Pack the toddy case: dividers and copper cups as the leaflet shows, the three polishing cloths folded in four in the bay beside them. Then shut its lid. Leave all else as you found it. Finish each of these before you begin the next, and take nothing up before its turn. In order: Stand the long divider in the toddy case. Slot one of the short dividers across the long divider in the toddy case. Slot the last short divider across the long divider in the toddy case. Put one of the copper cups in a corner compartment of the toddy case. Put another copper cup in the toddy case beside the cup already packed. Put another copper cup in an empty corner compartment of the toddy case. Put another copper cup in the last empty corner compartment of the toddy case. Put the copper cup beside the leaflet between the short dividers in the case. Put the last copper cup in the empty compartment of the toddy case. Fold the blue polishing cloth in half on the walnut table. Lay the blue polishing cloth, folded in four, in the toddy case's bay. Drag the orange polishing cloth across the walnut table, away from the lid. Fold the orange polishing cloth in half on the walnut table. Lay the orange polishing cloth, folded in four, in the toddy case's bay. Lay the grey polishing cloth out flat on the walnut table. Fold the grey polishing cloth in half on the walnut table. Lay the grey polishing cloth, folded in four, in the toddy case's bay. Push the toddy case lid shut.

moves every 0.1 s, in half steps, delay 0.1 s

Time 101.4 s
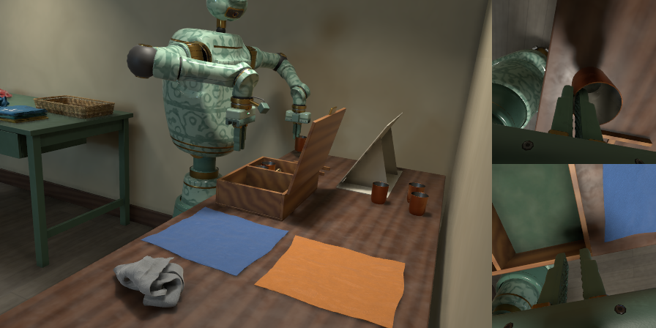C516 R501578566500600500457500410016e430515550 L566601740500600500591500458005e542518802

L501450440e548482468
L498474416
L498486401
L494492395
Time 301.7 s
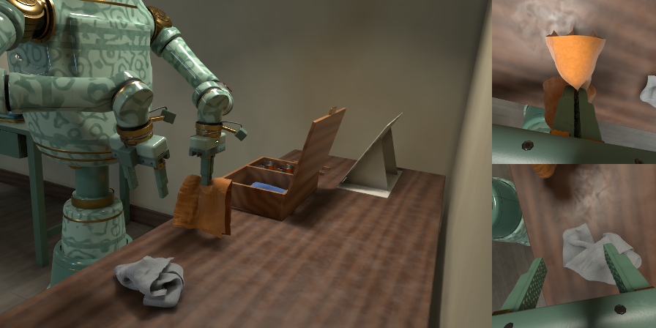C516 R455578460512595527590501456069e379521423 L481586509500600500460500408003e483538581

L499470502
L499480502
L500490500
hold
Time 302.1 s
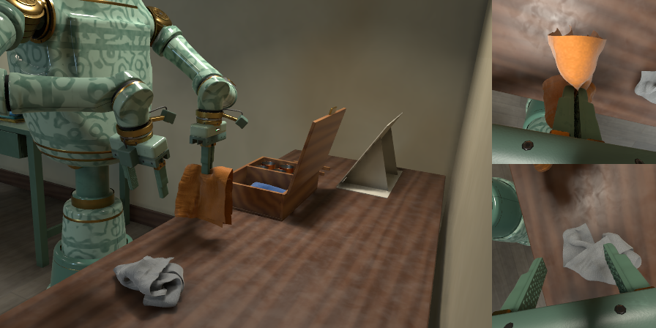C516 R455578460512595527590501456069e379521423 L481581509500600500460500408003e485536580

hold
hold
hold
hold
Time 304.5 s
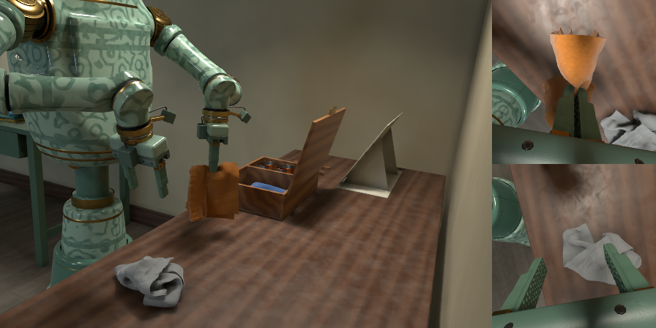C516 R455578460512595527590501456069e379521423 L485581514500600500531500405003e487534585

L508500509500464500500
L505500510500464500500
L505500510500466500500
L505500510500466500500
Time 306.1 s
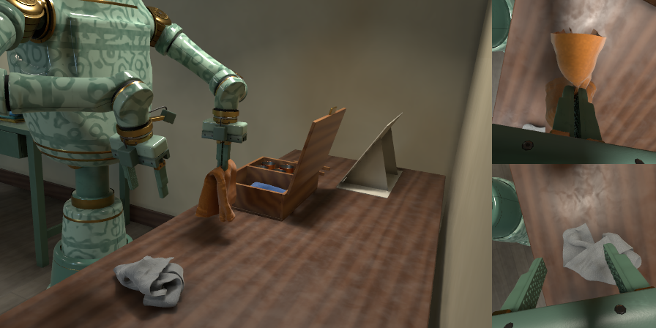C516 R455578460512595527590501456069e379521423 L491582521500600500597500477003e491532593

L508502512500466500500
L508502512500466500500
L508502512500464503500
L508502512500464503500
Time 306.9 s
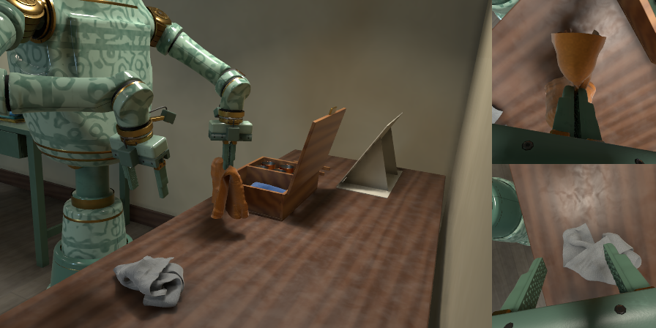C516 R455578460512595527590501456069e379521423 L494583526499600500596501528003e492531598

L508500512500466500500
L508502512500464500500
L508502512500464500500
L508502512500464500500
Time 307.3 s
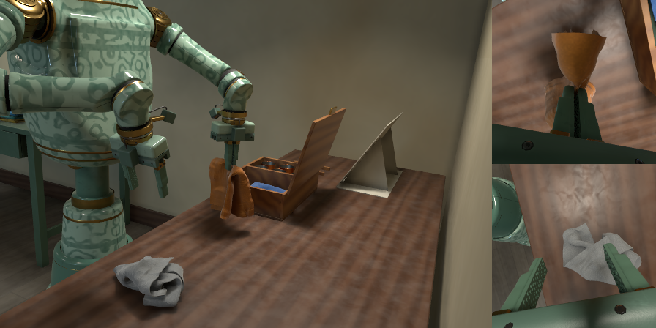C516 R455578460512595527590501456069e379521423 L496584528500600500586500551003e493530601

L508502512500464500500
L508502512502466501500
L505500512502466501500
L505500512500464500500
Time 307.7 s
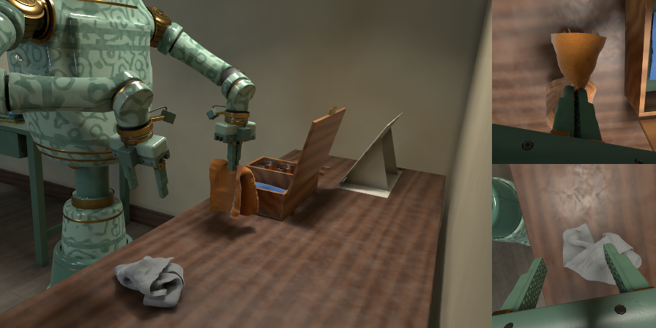C516 R455578460512595527590501456069e379521423 L498584531499600500570500571003e493529603

L508502512500464500500
L508502512500468500500
L505502510500474500500e496504507
L503500505500482500500
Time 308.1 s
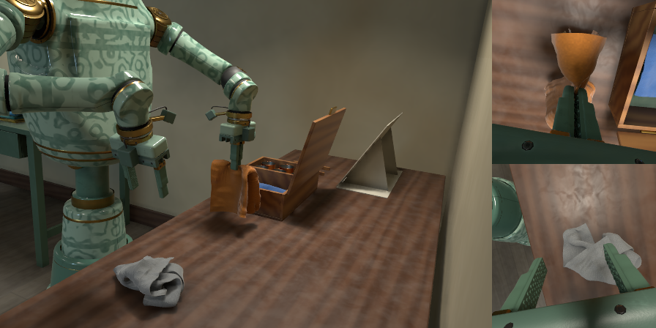C516 R455578460512595527590501456069e379521423 L499584533500600500551500586003e493529605

L502500504500488500500
L502500501500492500500
hold
hold
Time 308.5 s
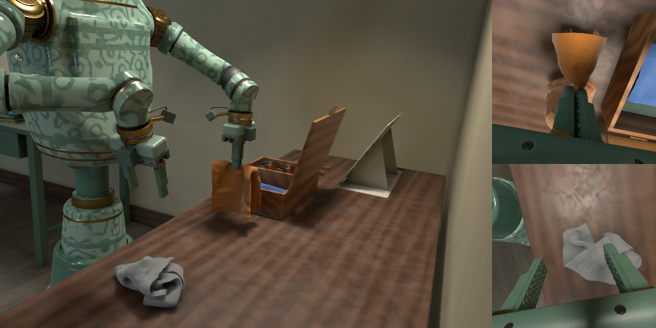C516 R455578460512595527590501456069e379521423 L500585534500600500544500590003e493529606

L499498502
hold
hold
hold
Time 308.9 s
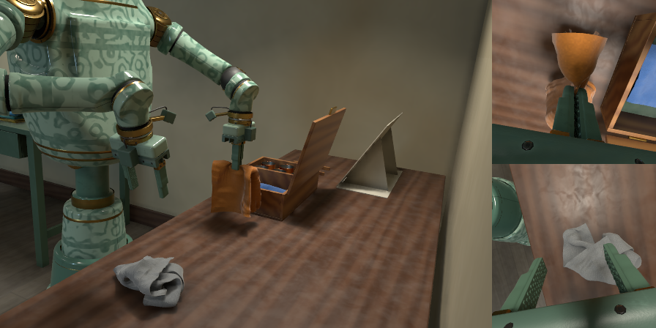C516 R455578460512595527590501456069e379521423 L500585534500600500544500590003e493529606

hold
hold
hold
hold
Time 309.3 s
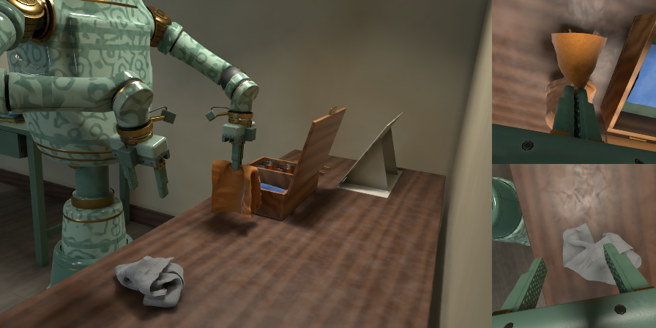C516 R455578460512595527590501456069e379521423 L500585534500600500544500590003e493529606

L503502505
L505504512
L507508519
L511512525
L512514529
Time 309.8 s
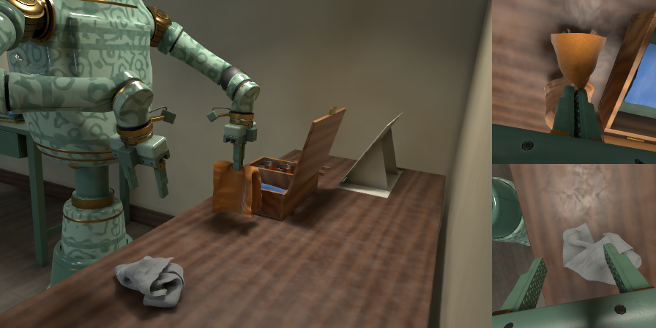C516 R455578460512595527590501456069e379521423 L501586536500600500544500590003e492530609

L514514533
L516514534
L516516534
L514518533
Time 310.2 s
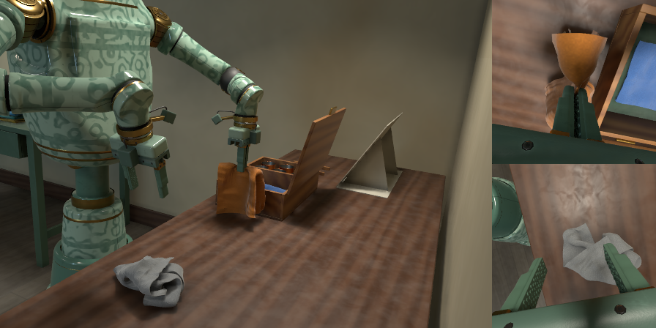C516 R455578460512595527590501456069e379521423 L504589543499600500544500590003e491530615

L517516533500500497500
L517516533
L516516534
L514518533
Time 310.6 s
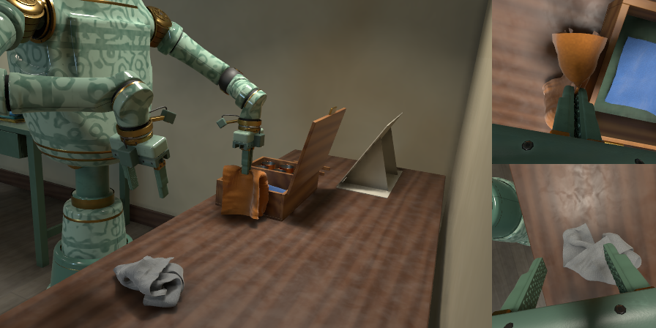C516 R455578460512595527590501456069e379521423 L508593550500600500544500590003e490531621

L514518533
L515518531
L515516531
L514518533
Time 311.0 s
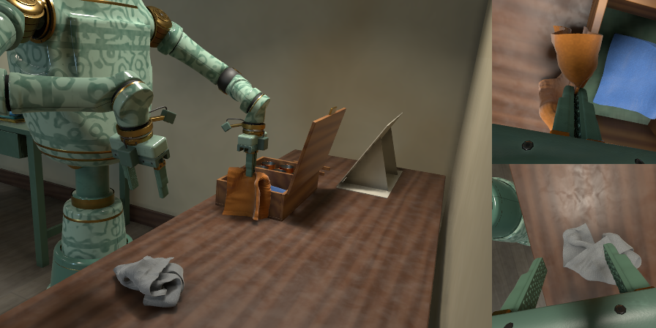C516 R455578460512595527590501456069e379521423 L511597556500600500544500590003e488531625

L514518533
L515520531
L514520530
L512516529
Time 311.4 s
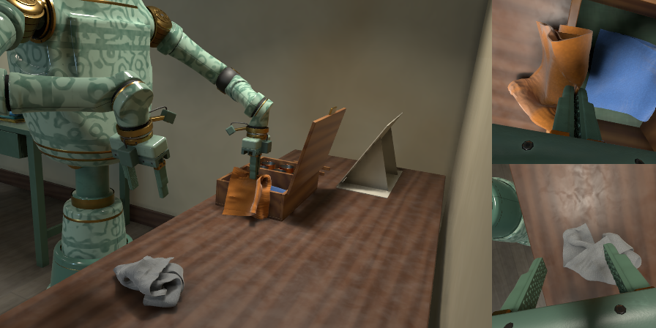C516 R455578460512595527590501456069e379521423 L514601563500600500544500590003e487531629

L512514523
L509510518
L505508512
hold
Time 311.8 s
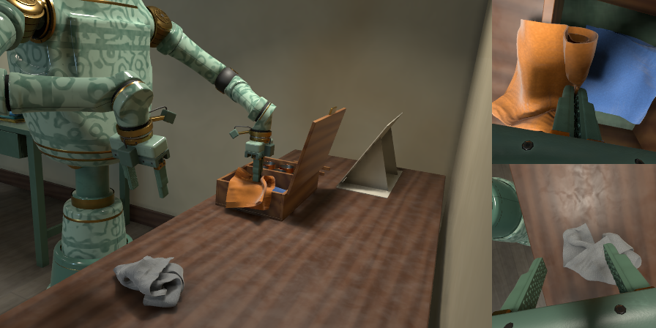C516 R455578460512595527590501456069e379521423 L516604567500600500544500590003e486531631

hold
hold
hold
hold
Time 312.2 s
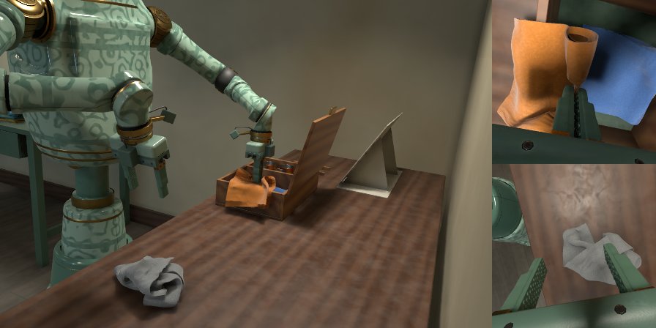C516 R455578460512595527590501456069e379521423 L516604568500600500544500590003e486531631

hold
hold
hold
hold
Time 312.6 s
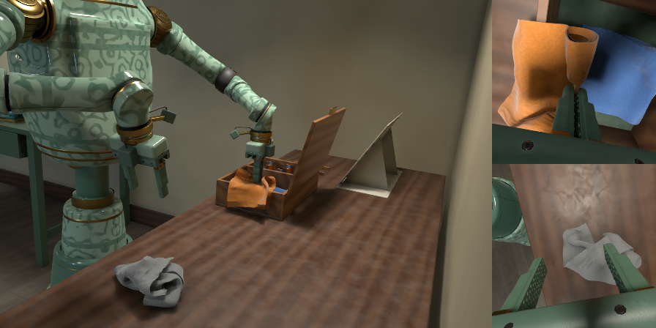C516 R455578460512595527590501456069e379521423 L516604568500600500544500590003e486531631

hold
hold
hold
hold
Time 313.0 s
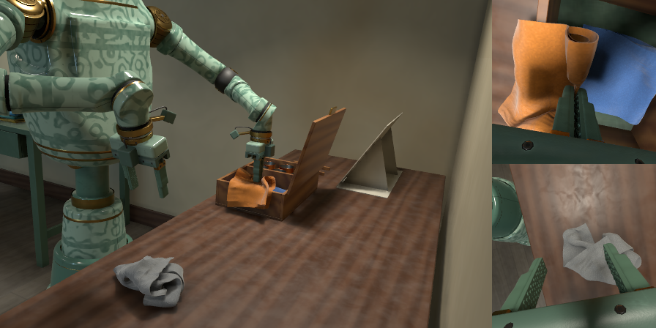C516 R455578460512595527590501456069e379521423 L516604568500600500544500590003e486531631

hold
hold
hold
hold
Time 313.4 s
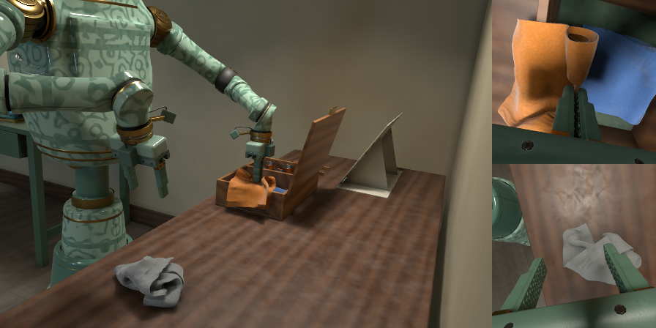C516 R455578460512595527590501456069e379521423 L516604568500600500544500590003e486531631

hold
hold
hold
L502502504
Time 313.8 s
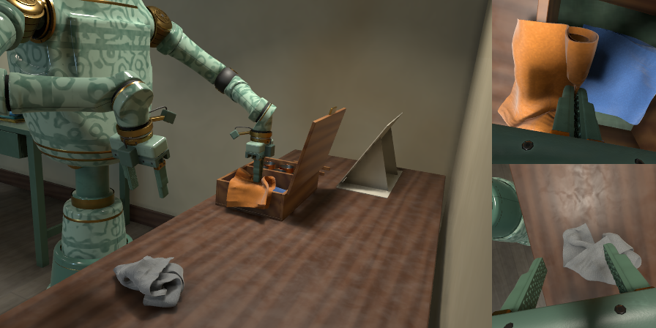C516 R455578460512595527590501456069e379521423 L516604568500600500544500590003e486531631

L505508510
L507514516
L507516519
L510520522
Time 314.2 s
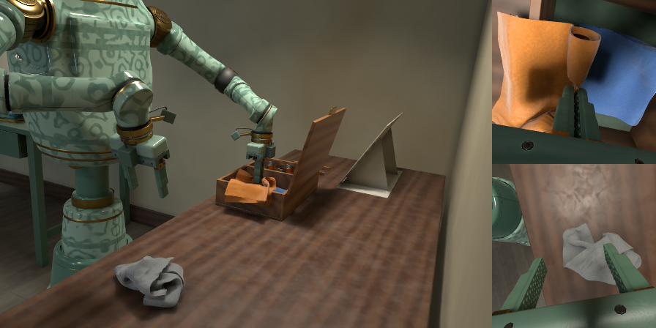C516 R455578460512595527590501456069e379521423 L517606570500600500544500590003e485532632

L512522523
L512522526
L514520527
L514518527
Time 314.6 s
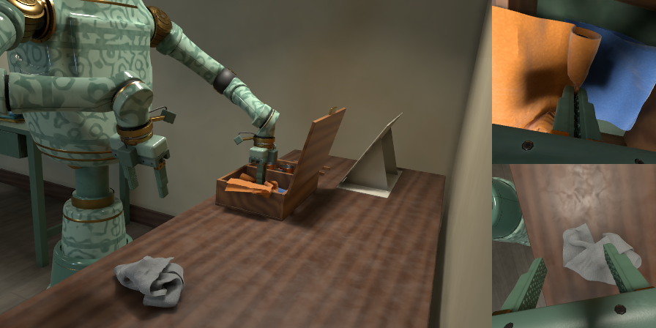C516 R455578460512595527590501456069e379521423 L520611575500600500544500590003e484533633

L514516527
L514514530
L514512530
L515512531
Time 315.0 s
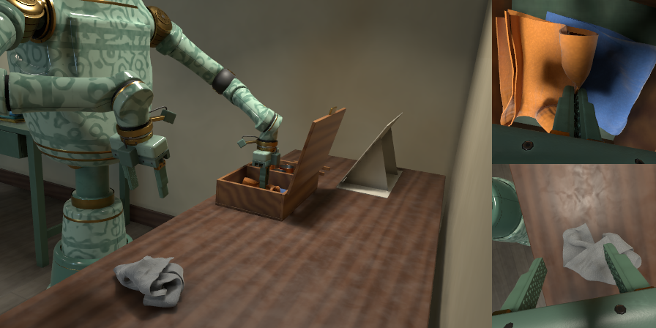C516 R455578460512595527590501456069e379521423 L523614581500600500544500590003e483533635

L514510530
L514508533
L514504533
L514502530
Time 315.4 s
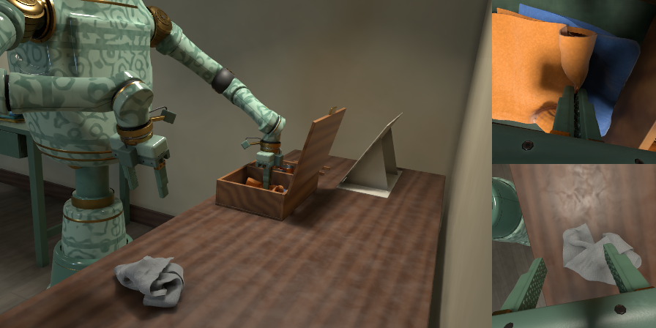C516 R455578460512595527590501456069e379521423 L526616587500600500544500590003e482532637

L512502523500498497500
L507502516
L505500512
hold
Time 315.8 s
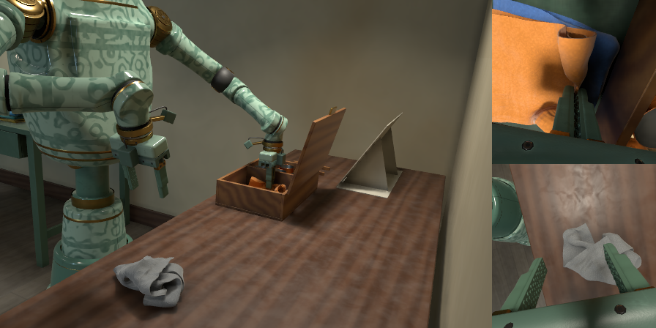C516 R455578460512595527590501456069e379521423 L528617592501600500544500590003e481532639

hold
hold
hold
L500506506
L504512511
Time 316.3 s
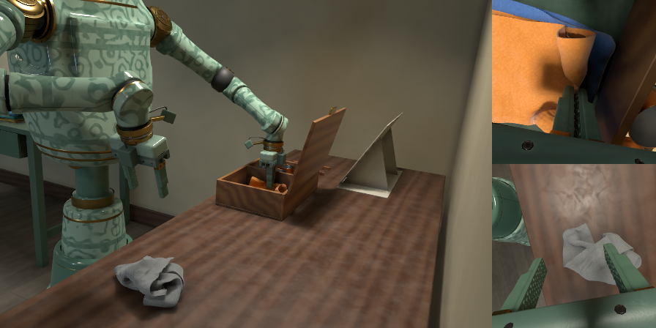C516 R455578460512595527590501456069e379521423 L529617592501600500544500590003e481532639

L502510510
hold
hold
hold
L500500500502500501523
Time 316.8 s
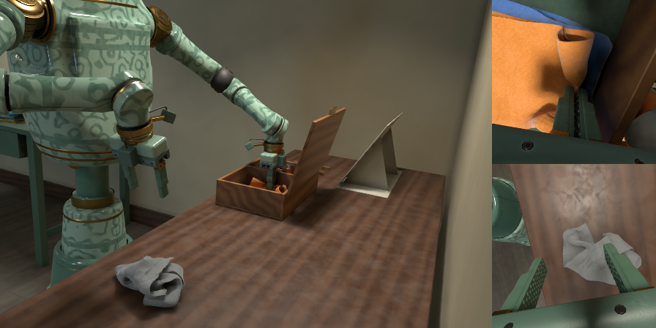C516 R455578460512595527590501456069e379521423 L529618594501600500544500590003e481532639

hold
hold
hold
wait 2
L500484500
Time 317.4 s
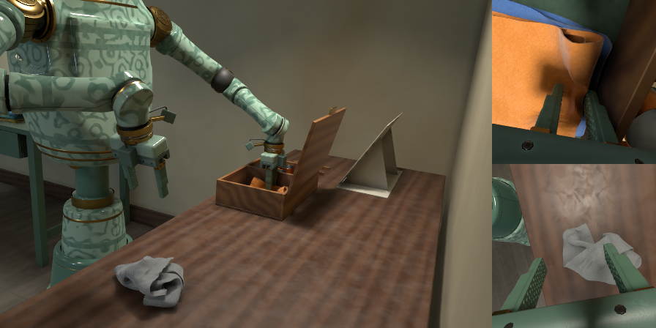C516 R455578460512595527590501456069e379521423 L529618594500600500544500590026e481532638

L500464500
L500442500
L497428500
L491418498
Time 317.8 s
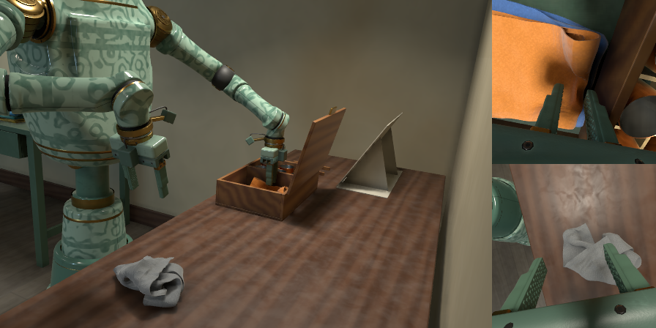C516 R455578460512595527590501456069e379521423 L529610593500600500544500590026e482527642

L482416493499502502512
L466420484
L447428479500500500511
L435432474
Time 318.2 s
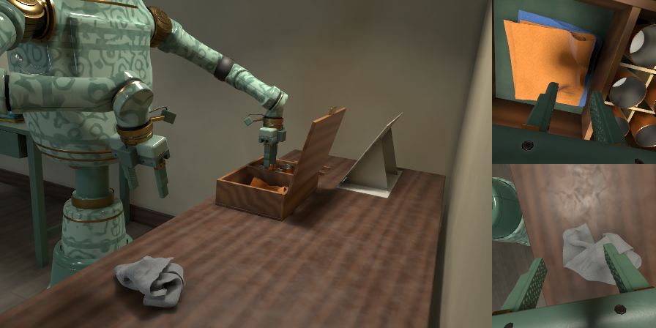C516 R455578460512595527590501456069e379521423 L524593591501600500545500590049e482519649

L431434473499500502510
L431436473
L433438474500500503508
L440444475
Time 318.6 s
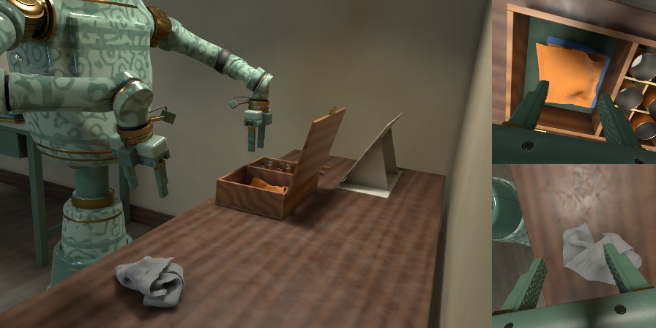C516 R455578460512595527590501456069e379521423 L510580586501600499544500590067e481514652

L448452477500500503503
L462464483
L474476491
L485488496
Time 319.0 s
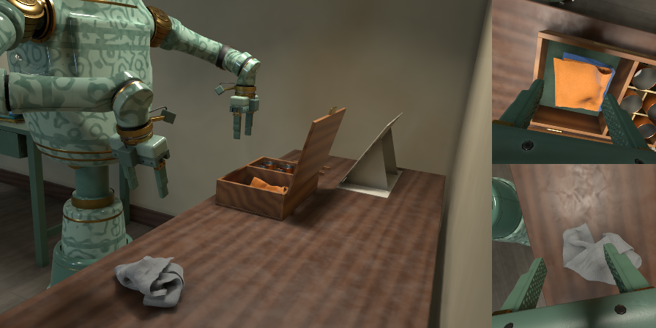C516 R455578460512595527590501456069e379521423 L501571582501600499544500590070e482511652

hold
hold
hold
L508508506500500500494
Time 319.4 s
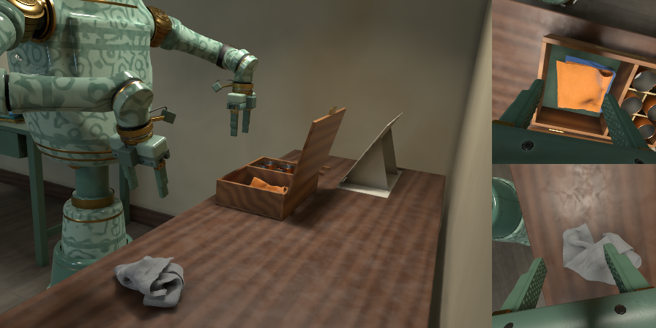C516 R455578460512595527590501456069e379521423 L500570582500600500544500590070e482511652

L515518513500500500482
L525530524
L532540530500500500485
L540548537
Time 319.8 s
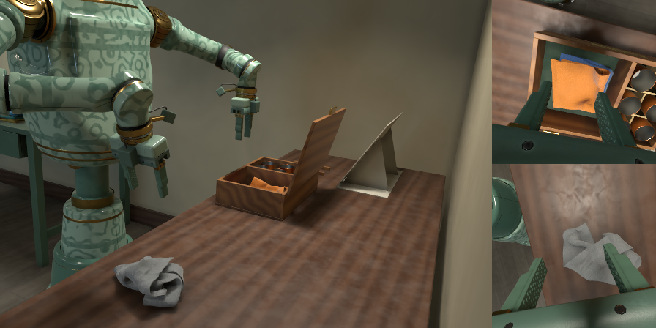C516 R455578460512595527590501456069e379521423 L505576586500600500544500590037e481512654

L543550539500500497484
L544552540
L542554541500500500493
L535560533
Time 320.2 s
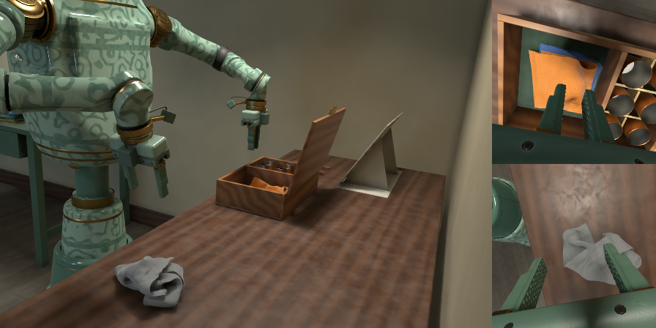C516 R455578460512595527590501456069e379521423 L514587594500600500544500590014e479514655

L527562523
L514562512
L503556505
L499542502
